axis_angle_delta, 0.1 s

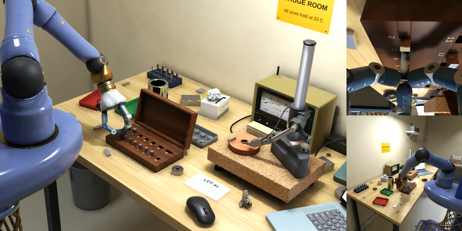R 418 14 56, -4 -60 -80, 87 -42 27, 8, tips 0 -13 133, 11 7 132, -8 5 131. Base. Camera -539 -1116 942, 64 60 -48, 70 -71 3

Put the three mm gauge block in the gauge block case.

position: 0.0 0.0 0.0; gripper: 0.4; thumb: 0.0 0.2 -0.1; index: -0.2 -0.2 -0.2; middle: -0.1 0.0 0.0
